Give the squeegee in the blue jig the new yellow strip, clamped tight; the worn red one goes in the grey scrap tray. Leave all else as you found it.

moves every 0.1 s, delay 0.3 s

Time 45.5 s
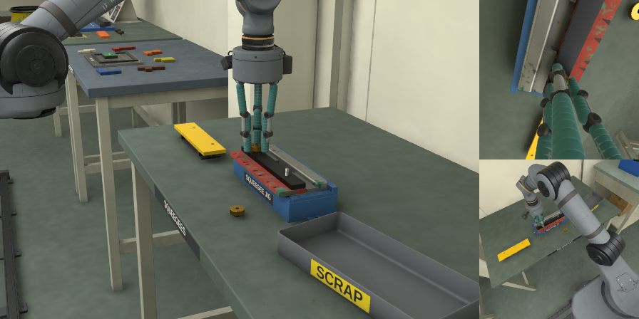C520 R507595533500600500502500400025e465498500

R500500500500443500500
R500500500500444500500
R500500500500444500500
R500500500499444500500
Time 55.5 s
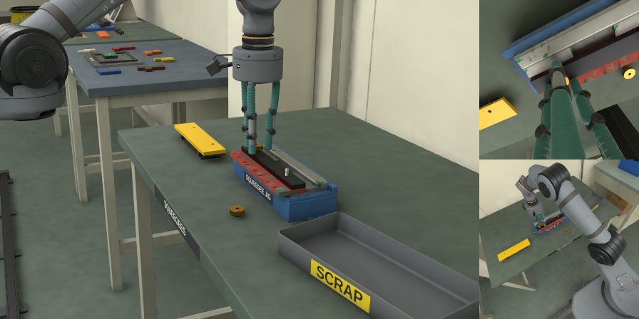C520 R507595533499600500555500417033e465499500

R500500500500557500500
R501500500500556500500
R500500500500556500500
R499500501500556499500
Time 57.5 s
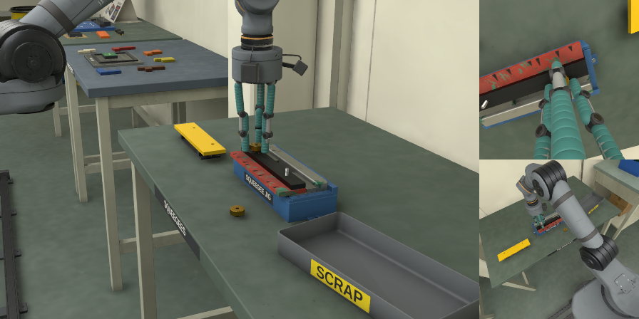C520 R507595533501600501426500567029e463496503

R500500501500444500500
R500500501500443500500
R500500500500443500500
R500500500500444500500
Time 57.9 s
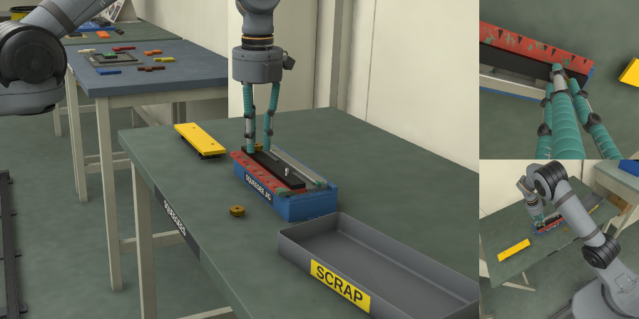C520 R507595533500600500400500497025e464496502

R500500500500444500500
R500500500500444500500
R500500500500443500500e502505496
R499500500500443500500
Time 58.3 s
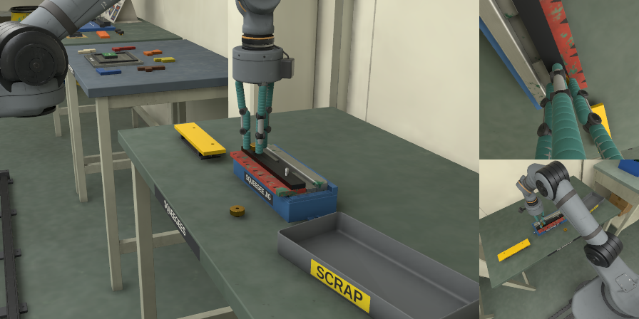C520 R507595533500600500435500424025e464497501

R499500500500444500500
R500500500499444500500
R500500500499444500500
R500500500500444500500
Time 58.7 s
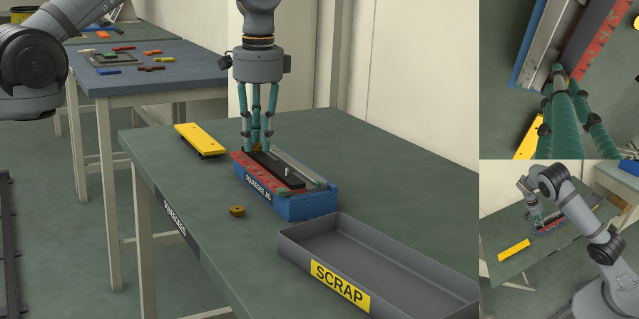C520 R507595533500600500513500401025e465498499

R500500500500444500500
R500500500500443500500
R500500500500443500500
R500500500500444500500
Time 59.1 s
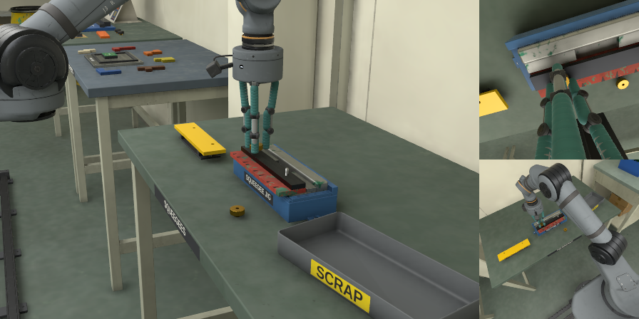C520 R507595533500600500582500443025e465499499

R500500500500444500500
R500500500500444500500
R500500500500443500500
R501500500500444500500
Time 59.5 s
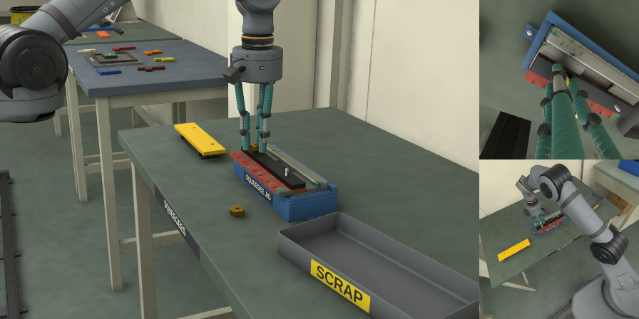C520 R507595533500600500597500523025e465500498

R501500500500444500500
R501500500500447500500
R500500500500467500500
R500500500500488500500
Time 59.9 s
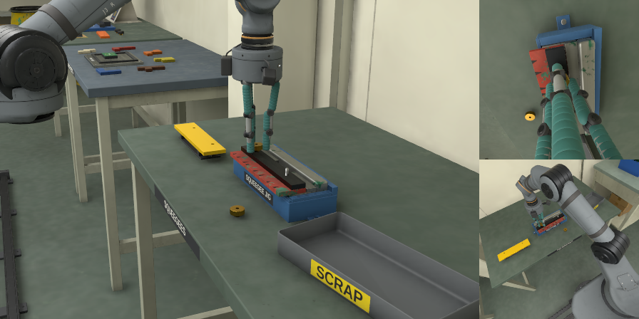C520 R507595533500600500548500588025e465500498

hold
hold
R501500500500508500510
R501500500500518500508
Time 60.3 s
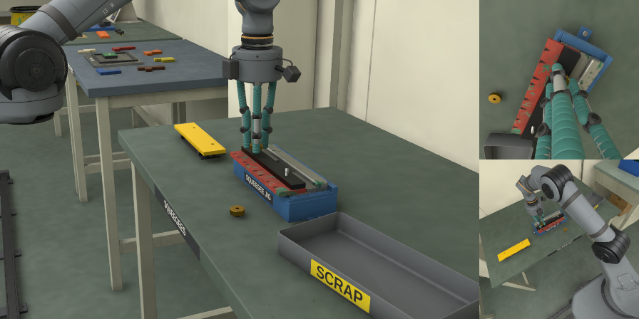C520 R507595533500600500500500600025e465500497

R501500500500534499500
R499500501500548500500
R499500500500555500500e500501499
R500500500500556500500
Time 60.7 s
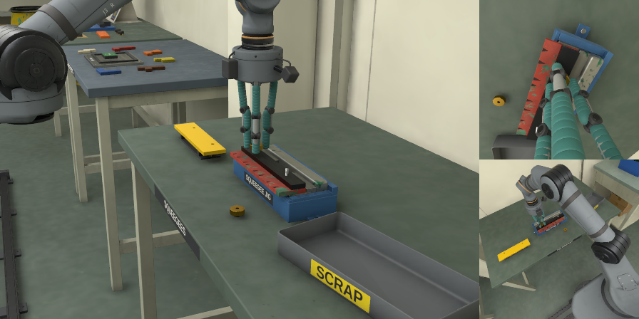C520 R507595533500600500512500599030e465500497

R500500499500556500500
R500500500500556500500
R500500501500557500500
R500500500500557500500
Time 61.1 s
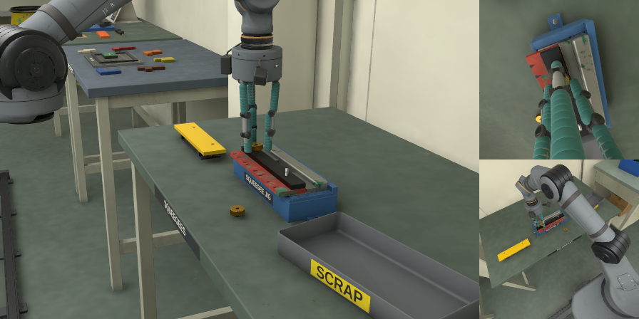C520 R507595533500600500577500563033e465500498

R500500500500556500500
R500500500500556500500
R500500500500556499500
R500500500500556499500
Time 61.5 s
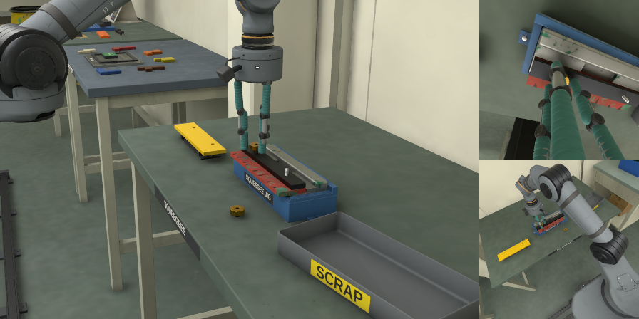C520 R507595533500600499599500485033e465500499

R500500500501556500500
R500500500501556500500
R500500499500556500500
R500500500500557500500
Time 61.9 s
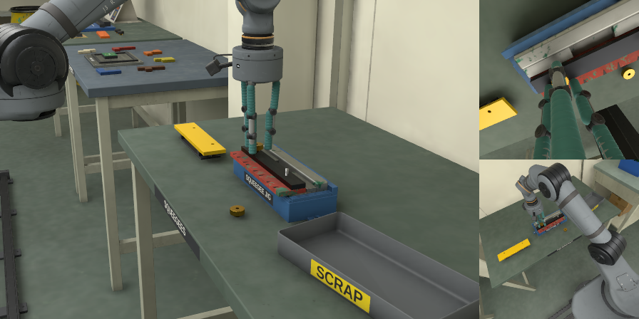C520 R507595533500600499555500417033e465499500

R500500500500557500500
R500500501500556500500
R500500500500556500500e500500500
R500500500500556500500
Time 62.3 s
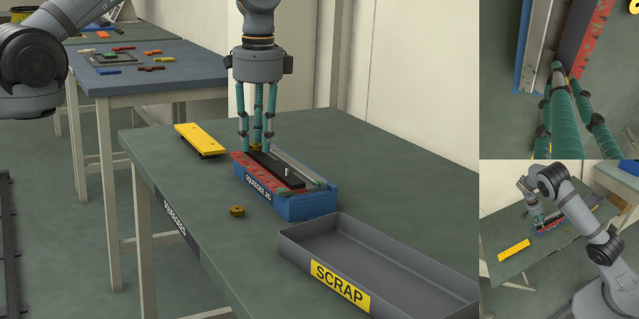C520 R507595533500600500475500403033e464498500

R501500499500556500500
R500500500500556500500
R500500501500556500500
R500500501500557500500
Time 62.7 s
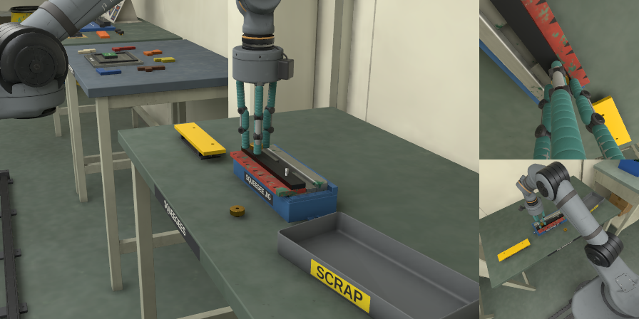C520 R507595533499600500411500453033e464497501

R500500500499557500500
R500500499499552500500
R500500500500533500500
hold
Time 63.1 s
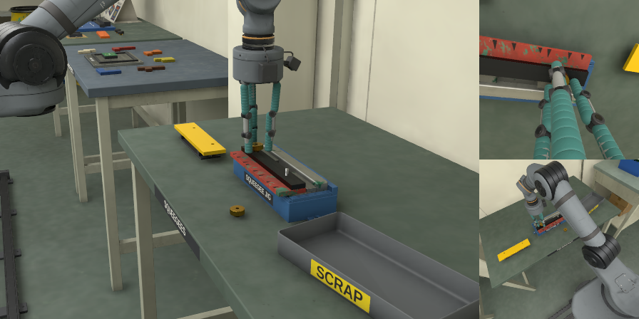C520 R507595533500600501403500524033e464497502

hold
hold
R500500500500492500483
R500500500500482500500
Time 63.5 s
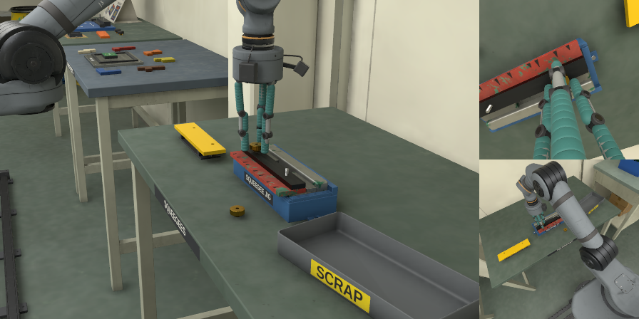C520 R507595533500600501435499576033e463496503

R500500500500466500500
R500500500500452499500
R500500500500445499500
R500500500500444500500
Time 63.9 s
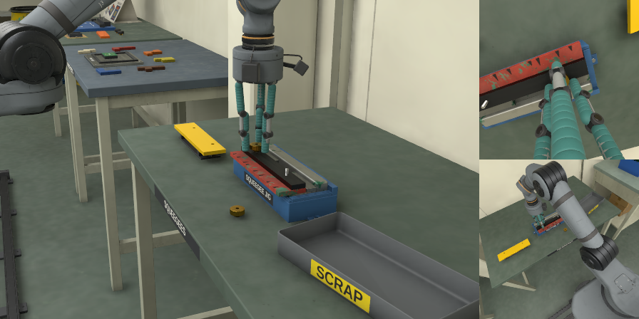C520 R507595533500600501426499567029e463496503

R500500500500444500500
R500500500500443500500
R500500500500443500500
R500500500500444500500
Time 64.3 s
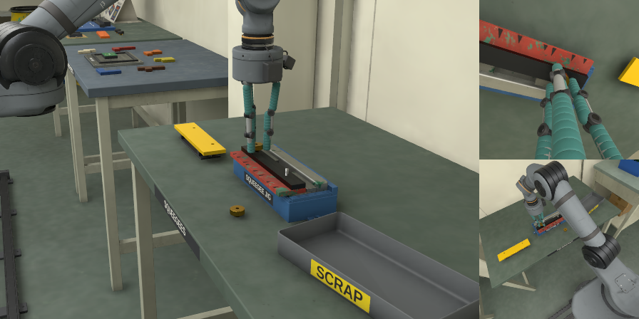C520 R507595533500600500400500497025e464497502

R500500500500444500500
R500500499500444500500
R500500499500444500500
R500500499500444500500
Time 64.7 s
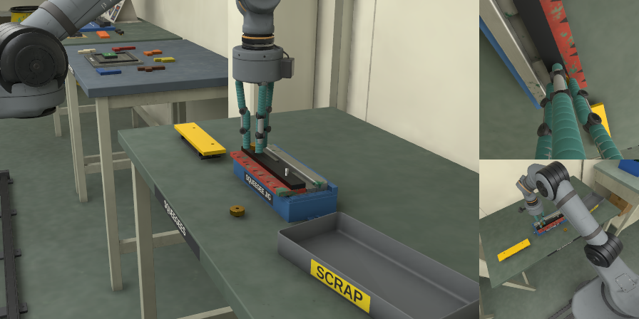C520 R507595533500600500435500424025e464497501

R500500500499443500500
R500500500500443500500
R500500500500444500500
R501500500500444500500
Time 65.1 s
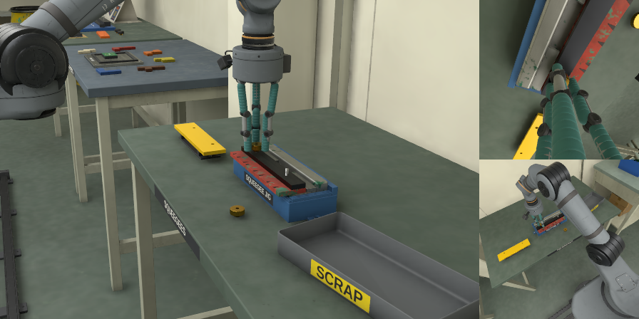C520 R507595533499600500513500401025e464498500

R501500500500443500500
R501500500500444499500
R501500500500444500500
R501500500500444500500
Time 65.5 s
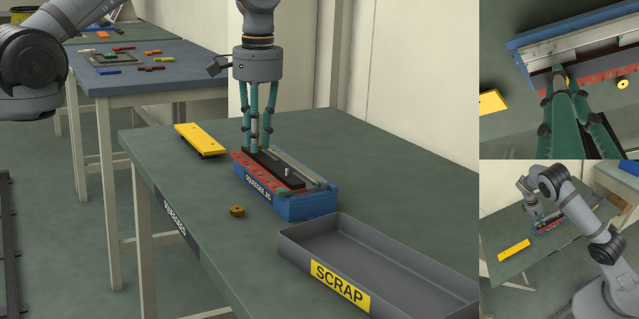C520 R507595533499600500582500443025e465499499

R501500500500443500500e500502496
R500500500500443500500
R500500500500444500500
R500500501500444500500
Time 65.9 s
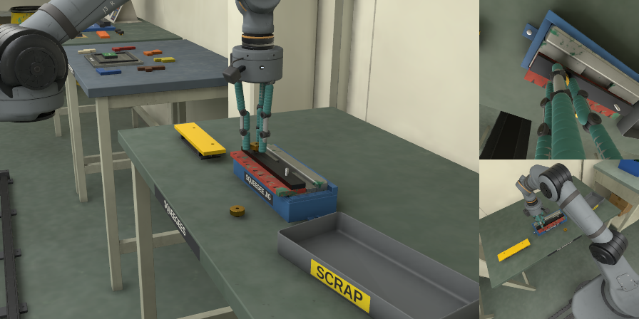C520 R507595533500600500597500523025e465499499

R500500501500444500500
R500500501500447500500
R500500501500466500500
hold
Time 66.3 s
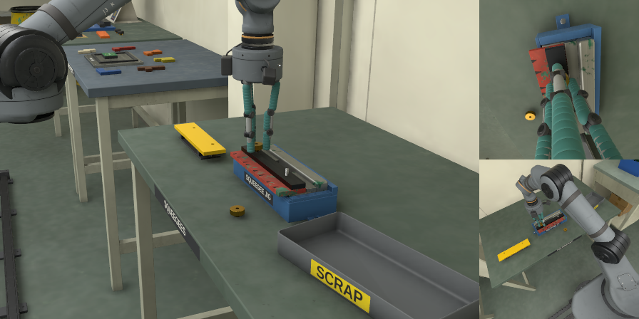C520 R507595533500600500548500588025e465500498

hold
hold
R500500501500508500510
R500500501500518500508
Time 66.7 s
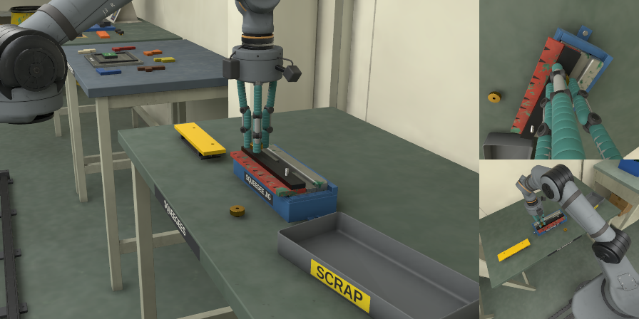C520 R507595533500600500500500600025e465500497

R499500500500534500500
R499500499500548500500
R500500499500555500500
R500500500500557500500e500501499
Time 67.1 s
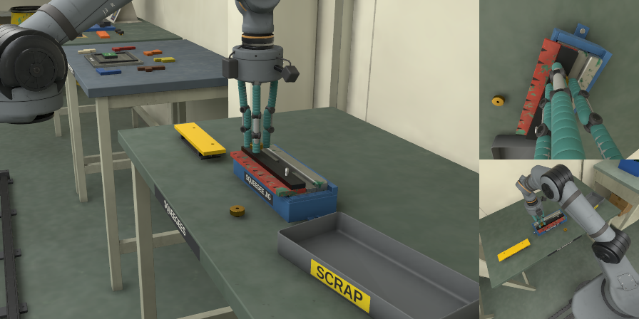C520 R507595533500600500512500599031e465500498

R500500500500557500500
R500500499500556500500
R500500499500556500500
R500500500500556500500
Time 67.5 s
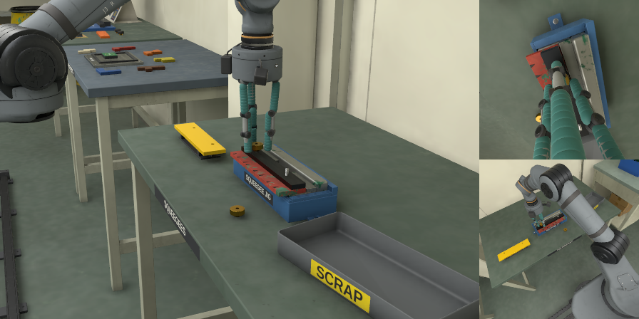C520 R507595533500600500577500563033e465500498

R501500500500556500500
R500500500500556500500
R500500500500557500500
R500500501500556499500
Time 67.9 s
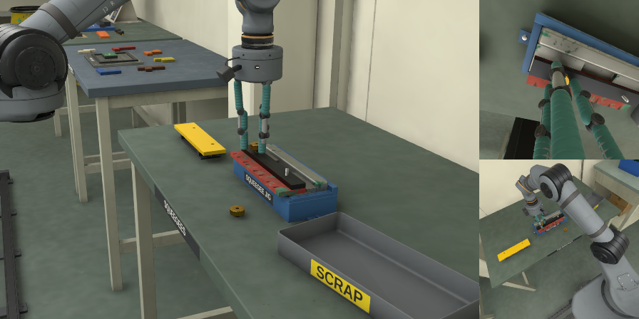C520 R507595533500600499599500485033e465499498

R500500500500556499500
R500500500500556500500
R500500500500556500500
R500500500500557500500
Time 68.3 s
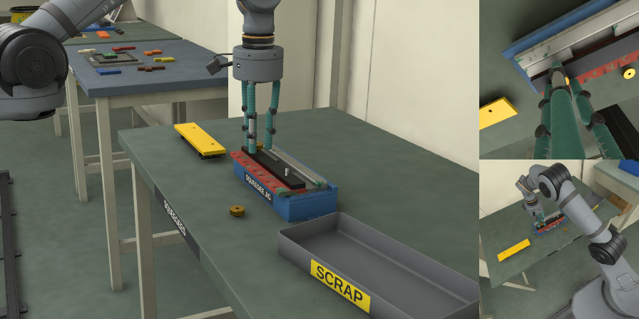C520 R507595533500600500555500417033e465499499

R500500500500557499500
R500500500500556499500
R500500500500556500500
R500500500500556500500e500500499
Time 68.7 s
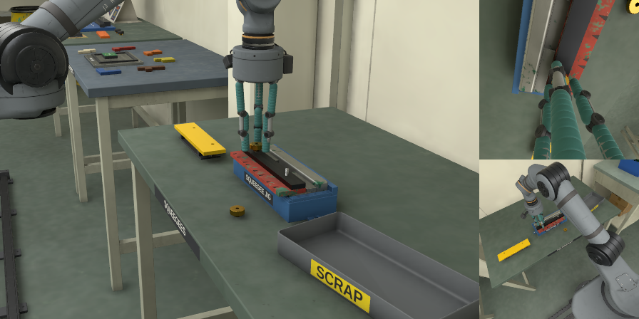C520 R507595533499600500475500403033e464498500

R500499500500556500500
R500499499500556500500
R500500500500556500500
R500500501500556499500
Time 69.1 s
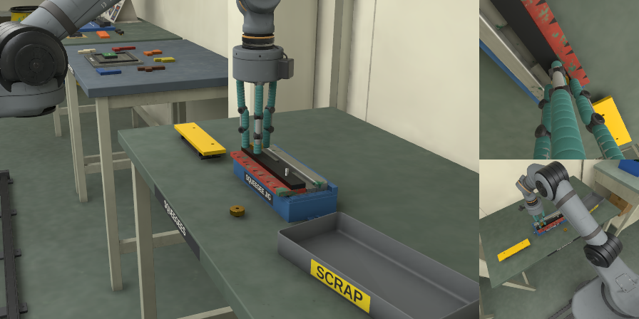C520 R507595533500600500411500454033e464497501

R500500501500556499500
R500500500500553500500
R500500499500534500500
R500500500
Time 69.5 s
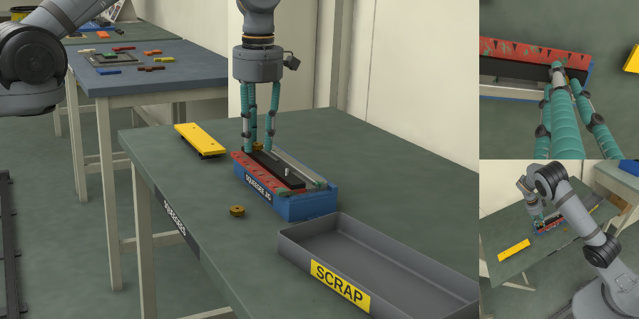C520 R507595533500600500406500534033e464496502

hold
hold
R500500500500492500483
R500500500500482500500
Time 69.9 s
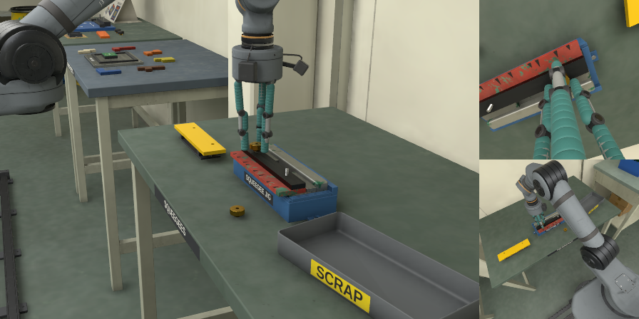C520 R507595533500600500435500576033e463496503

R500500500500466500500
R500500500500452500500
R500500499500445500500
R500500499500444500500
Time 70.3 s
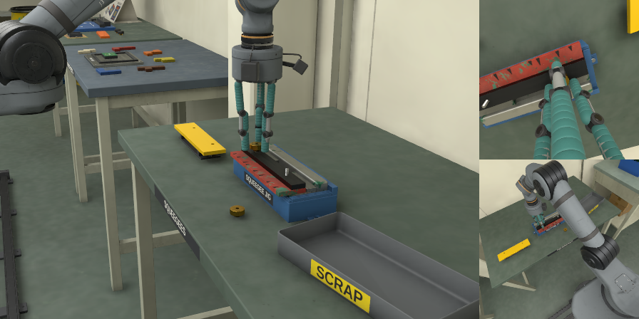C520 R507595533500600500426500567029e463496503

R501500499500444500500
R501500499500444500500
R501500500500443500500
R501500500500443500500
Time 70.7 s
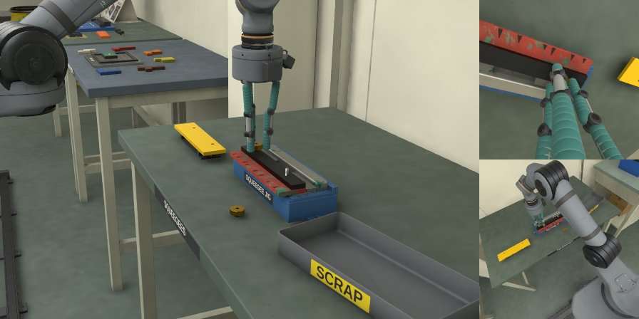C520 R507595533500600501400500497025e464496501

R501499500500444500500
R501499500500444500500
R501499500500444500500
R501499500500444500500
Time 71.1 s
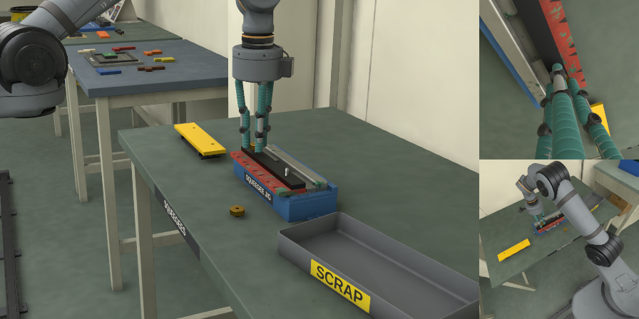C520 R507595533499600500435500424025e464497500

R501499500500443500500
R501499500500443499500
R501499500500444500500
R501499500500444500500
